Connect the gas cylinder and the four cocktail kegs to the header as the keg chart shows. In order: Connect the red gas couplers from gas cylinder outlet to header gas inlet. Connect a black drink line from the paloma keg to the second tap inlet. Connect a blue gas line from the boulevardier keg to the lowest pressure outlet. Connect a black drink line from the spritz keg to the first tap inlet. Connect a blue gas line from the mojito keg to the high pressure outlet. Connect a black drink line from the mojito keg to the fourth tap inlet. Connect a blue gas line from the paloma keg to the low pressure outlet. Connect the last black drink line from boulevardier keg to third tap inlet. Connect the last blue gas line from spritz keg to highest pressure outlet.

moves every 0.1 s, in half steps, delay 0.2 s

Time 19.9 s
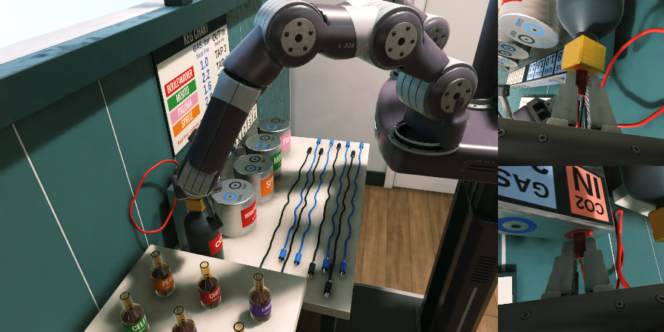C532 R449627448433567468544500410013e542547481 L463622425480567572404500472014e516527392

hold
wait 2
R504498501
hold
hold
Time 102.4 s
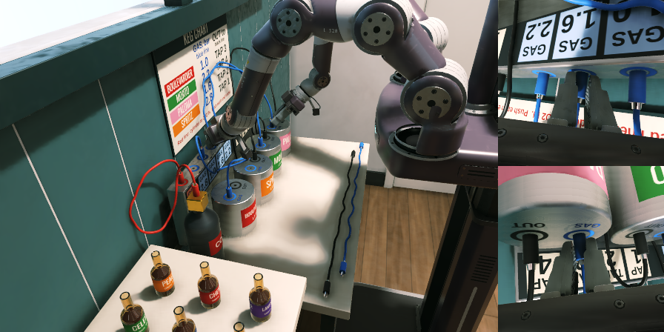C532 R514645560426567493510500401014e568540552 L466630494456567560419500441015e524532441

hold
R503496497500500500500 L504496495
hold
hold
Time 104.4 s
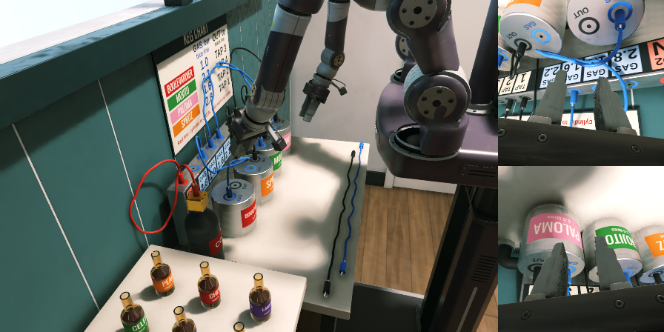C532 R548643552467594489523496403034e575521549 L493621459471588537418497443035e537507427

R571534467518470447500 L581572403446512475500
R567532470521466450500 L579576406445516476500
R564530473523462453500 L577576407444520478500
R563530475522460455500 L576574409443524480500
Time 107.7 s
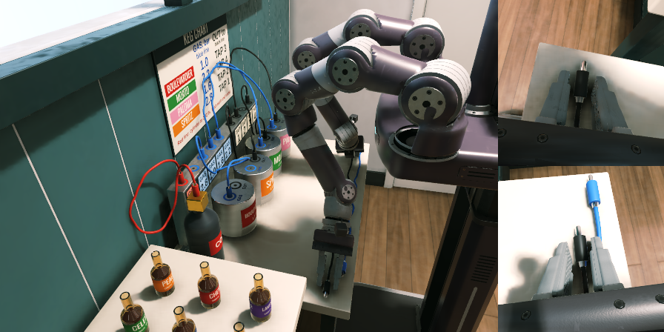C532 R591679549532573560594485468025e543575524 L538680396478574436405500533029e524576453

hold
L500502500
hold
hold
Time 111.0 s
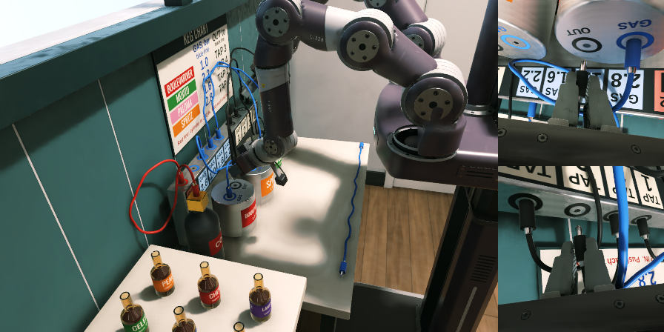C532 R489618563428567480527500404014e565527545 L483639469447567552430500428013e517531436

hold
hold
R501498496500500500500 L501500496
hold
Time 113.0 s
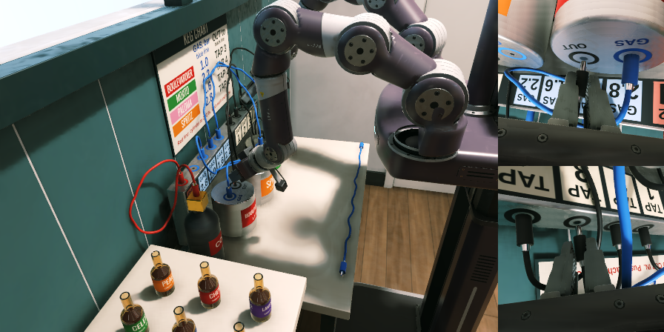C532 R488623563428567480527500404014e563531546 L483645468447567552430500429013e515536437

R501516496 L501516498
L501514498
R501512498 L501512498
hold
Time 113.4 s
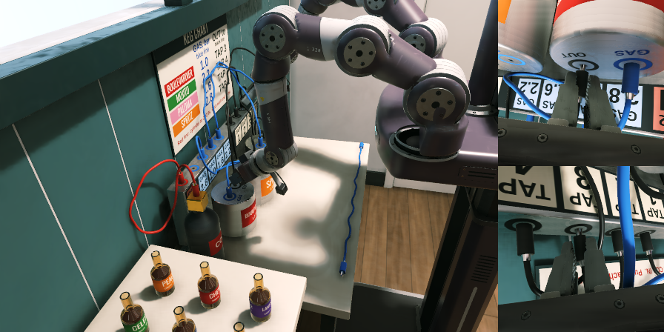C532 R488625563427566480527501404014e562533546 L483646468447566553430500429014e514539437

hold
R501520496 L501518498
R503532497 L501528498
R503538497 L501534498
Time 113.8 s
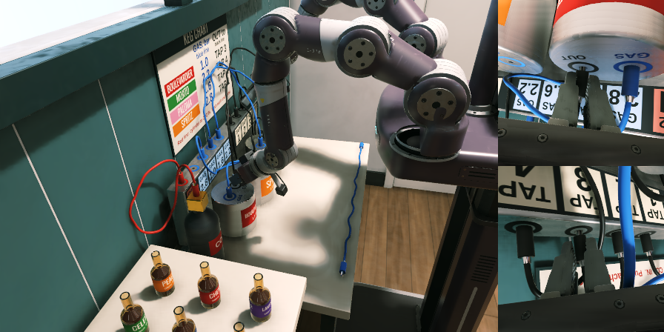C532 R488626563427566480527500404014e562534546 L483647468446566553430500429014e514539437

R501544496 L501538498
R501544496 L501538498
L501532498
hold
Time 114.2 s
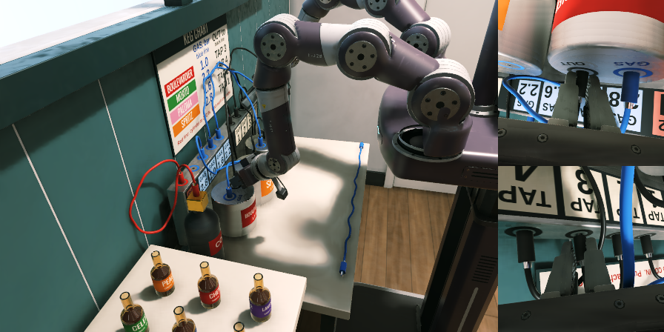C532 R488627563425563480527502404014e562537547 L483648468445563554430500429014e513543437

hold
hold
R501520498 L501518498
R499504497 L503508499
R499496497 L503500499
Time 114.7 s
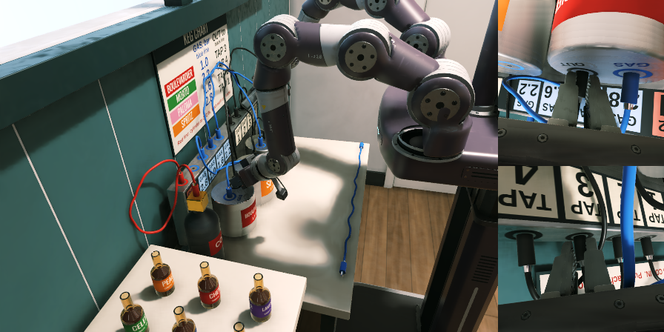C532 R488627563425563480527501404014e562537547 L483648468445563554430500429014e513542437

R499490497 L501496498
R501488498
L501494498
hold
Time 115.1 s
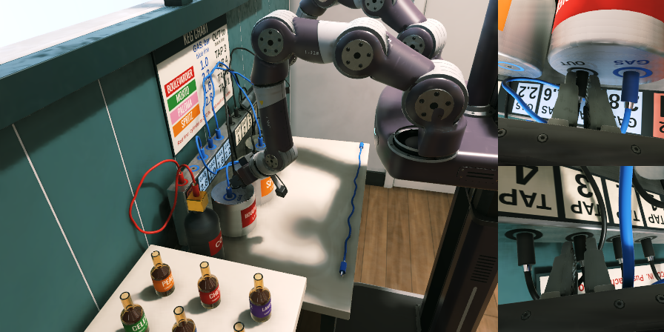C532 R488627563429567480527500404014e562534546 L483648468447567552430500429014e514540437

hold
R503496497500500500500 L503496497
hold
hold
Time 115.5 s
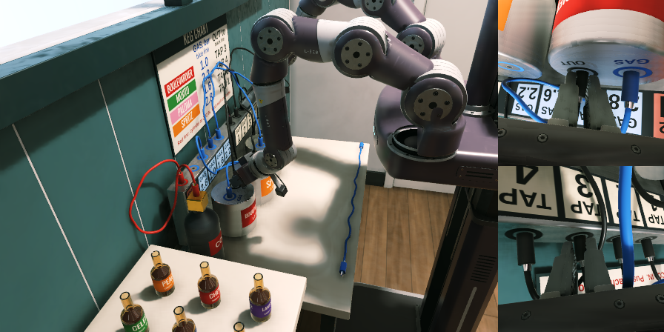C532 R488627563429568480527500404014e562534546 L483648468448568552430500429013e514539437

hold
R503496497500500500500 L503498497500500500500
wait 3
R503496497500500500520 L503498497500500500521
hold
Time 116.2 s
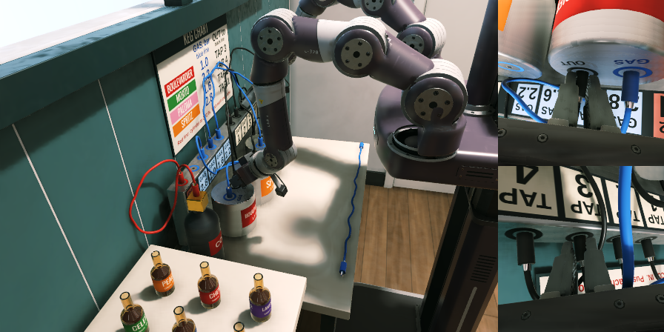C532 R488627563430568480527500404014e562534546 L483648468447568551430500429013e514539437

R503498497
hold
hold
hold
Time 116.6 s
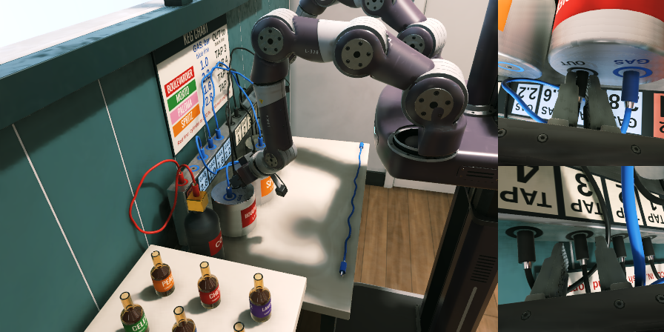C532 R488627563430568480527499404034e562533546 L483648468447568551430500429013e514539438

L501498498
hold
R503494497 L501498496
R516476502500500504500 L509490488502500501500
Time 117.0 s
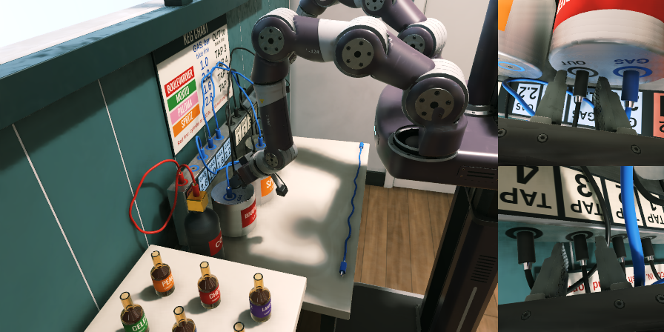C532 R488627563430568480527499404034e562534546 L483648468447568551430500429034e514539437

R534454507 L518480481
R560430512 L531470469
R577416517 L541466460
R586408521 L547464456
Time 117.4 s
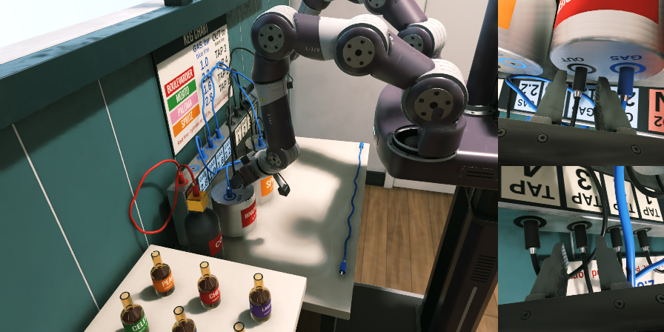C532 R495619565428567480527500404034e568526546 L486644465447567552430500428034e515536435

R586408521 L547464456
R585410520 L547468456
R588412521 L547472456
R596420518 L552478456
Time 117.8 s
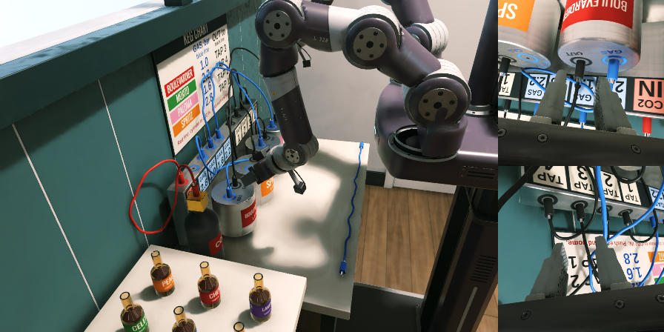C532 R512600569428566481526501404034e582511544 L496637456447567552430500428034e516530428

R598434512 L553482458
R584460505e534476490 L542490469e507502471
R558482499e531482493 L529496481e505504481
R530496499e513494499 L514500491e503504493
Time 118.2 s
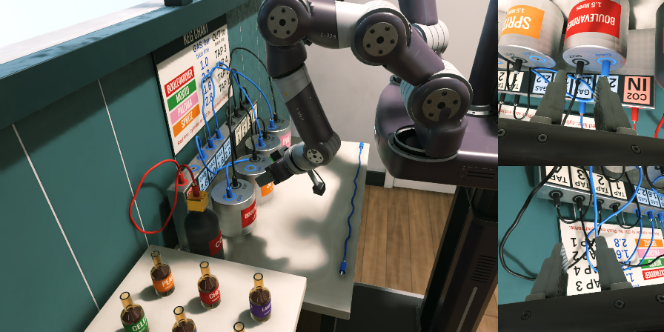C532 R531587572428566480527501404034e595501540 L506633448447567552430500428034e517528421

Re504498500 Le499502497
hold
hold
hold
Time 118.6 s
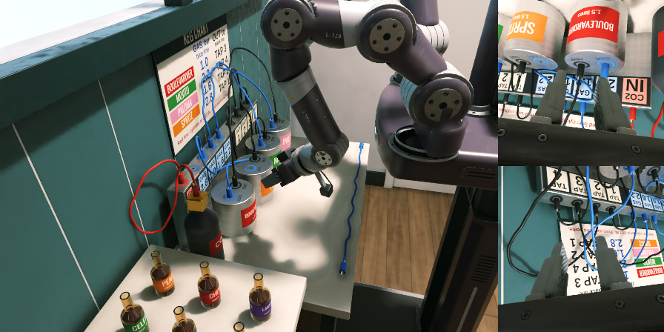C532 R534587573428567480527500404034e596500539 L508633447447567552430500428034e517529420

hold
R503496497 L503498497
R503496497
R503498497
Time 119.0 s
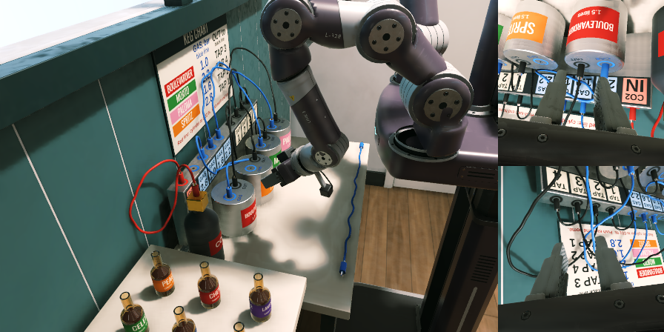C532 R534587572428567480527500404034e596500539 L508633447447567552430501428034e517529420

L503498499499500502500
hold
hold
R513488501 L508502495500500494500
R528472505 L519510490499500485500
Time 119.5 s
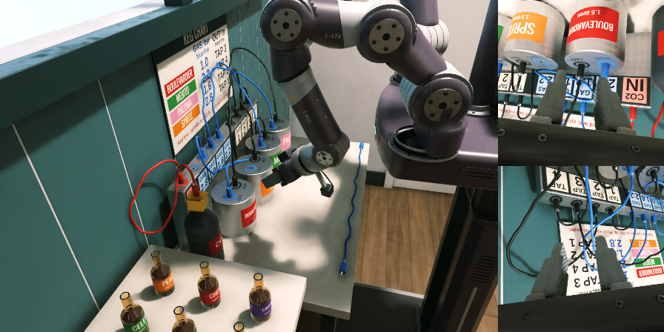C532 R535587572428567480527500404034e597500539 L508633447447567552430500429034e517529420

R556452511 L536518484498500471500e510480485
R582438515 L554526478495500457500e514476480
R600456509501506496500 L566532474490502449500
R606498498504516491500 L572534470484506447500
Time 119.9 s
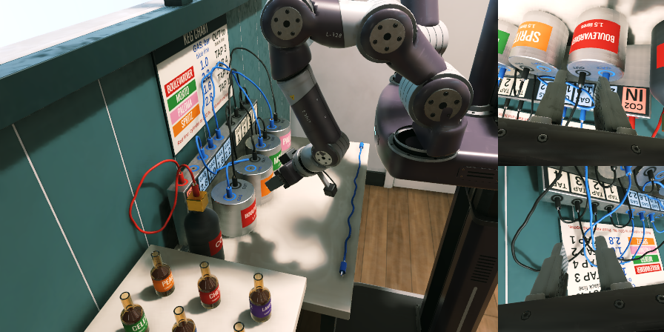C532 R545578575428567480527500404034e603496536 L515637445461577551431512428034e519526417

R592550484507524481500e522492481 L572536470478510451500e508484501
R573588472511528472500e513494471 L568534468472516455500
R561610466514524463500 L564532469468520460500
R556618462513518456500 L560530467464524465500
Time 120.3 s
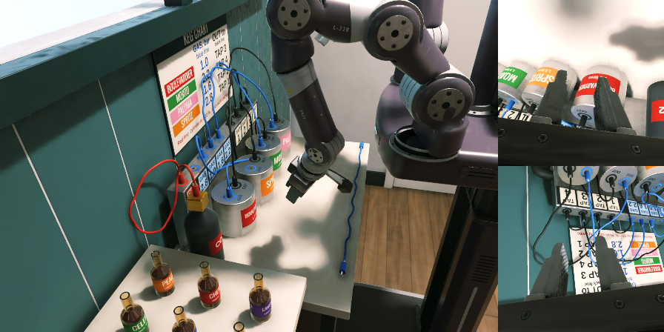C532 R562583574432573492515502401034e609493530 L527643440489590543434525430034e520523416

R556620460512508451500 L553528469462528470500
R559620459510500446500 L548530471462532477500
R559616459510490442500 L542528474460534480500
R557612458509482439500 L537526476461536485500
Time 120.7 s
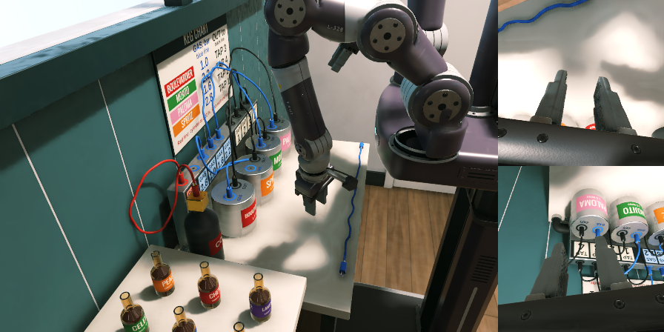C532 R573607566456590505506509401034e606496531 L539650433516597519427525436034e519526426

R553604463508476441500 L532526478463538490500
R550596466509470443500 L528526479464540493500
R545588472508466445500 L523524479465542497500
R541580477508462447500e392586552 L521522480466542500500
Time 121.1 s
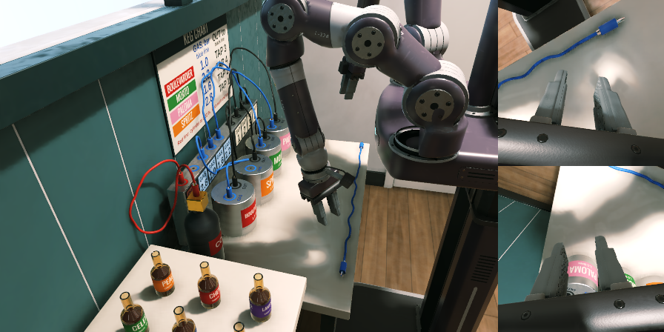C532 R584630559495600508523509403034e592507542 L546655428527595486414517452034e521533443

R535576481509460450500e392598535 L515520482467542502500
R531572486512458453500e394606513 L513520484469542503500
R528570487512456453500 L510522485470544506500
R524566492513454456500 L508520486471546508500
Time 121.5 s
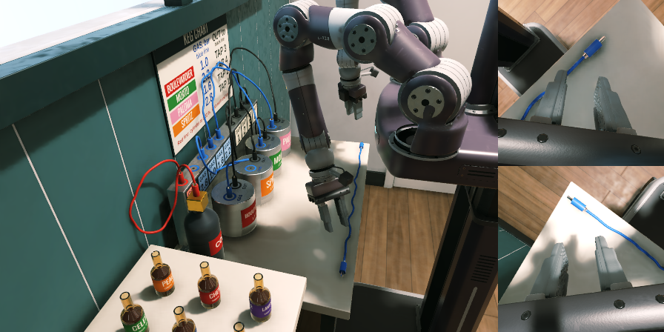C532 R592647556527595517550501413034e571526549 L550660425518588456403508477034e531542461

R520564497516454459500 L507522488475544510500
R517562500518452460500 L508524490479542509500
R514558497514462469500 L510530491484530507500
R510550495508478484500 L514536492492514503500
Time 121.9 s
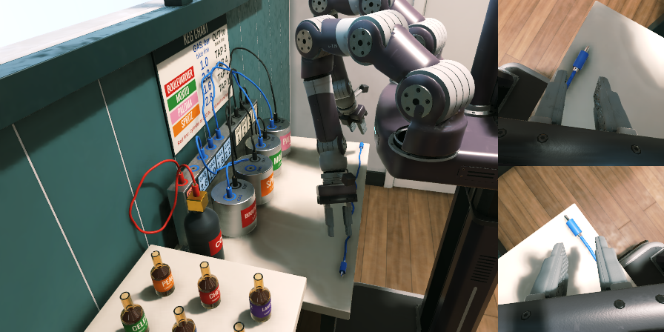C532 R597661555546581537574490433034e554551543 L551665422496578437400501508034e546554474

R508534497 L511528494
R503516497 L508514497
L503502499
hold
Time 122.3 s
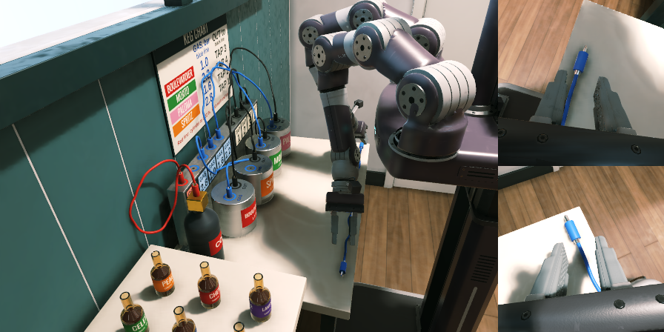C532 R598670555548573548581484443034e551563540 L553671421488574434402500518034e551562477

hold
hold
hold
R498498499 L500500500
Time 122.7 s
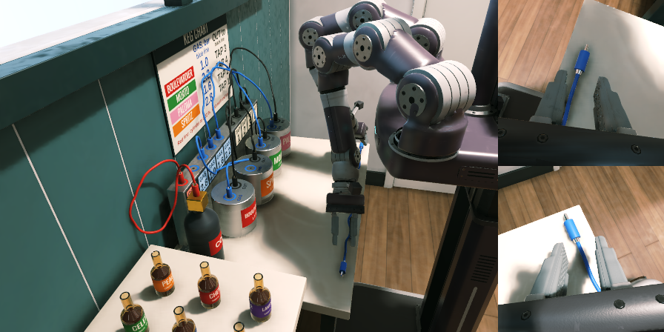C532 R598670555548573548581484443034e551563540 L553671421488574434402500517034e551562477

hold
hold
hold
R516508513500500500497 L503508475500502500497
R529518526 L504518452500504500500
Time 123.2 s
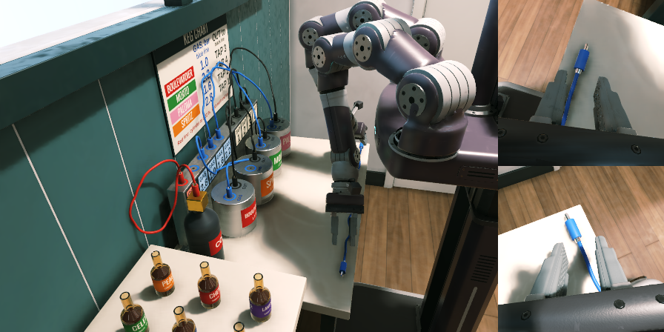C532 R598670555548573548581484443034e550563540 L553671421488574434402500517034e551562477

R530524538 L498524445
R520524538502500501500 L490524453502504501500
R510522523 L491524473
R503520508 L496522488
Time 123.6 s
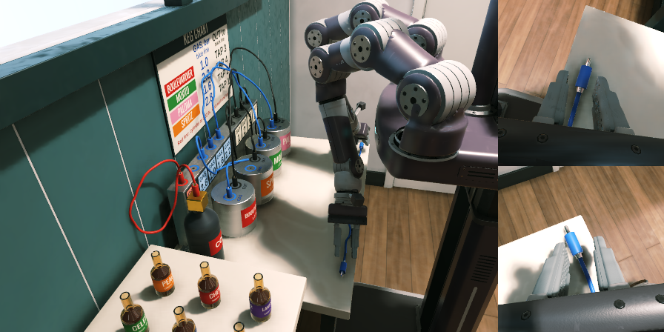C532 R603675562548574548581484443031e558568550 L552676412487574434402500519031e547568471

R500516500 L499518497
R501510498 L501512498
R501504498
hold
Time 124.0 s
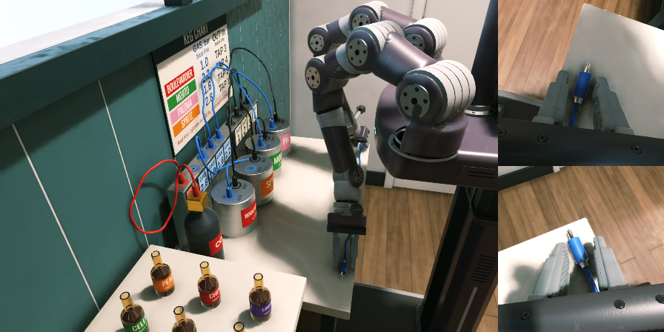C532 R603679564548573548581484443031e559571550 L551680411486574435402500520031e546572470

hold
R501500498500500500469 L501502498500500500469
hold
hold
R501500498
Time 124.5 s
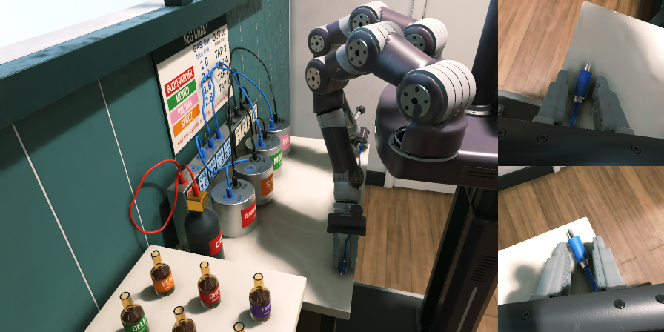C532 R603679564548573548581485443015e559571550 L552680411487574434402500520015e546572470

hold
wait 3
R493484497 L494486504
R481466495499504502500 L485468511504494500500
R463440486496518509500 L478452517513476501500
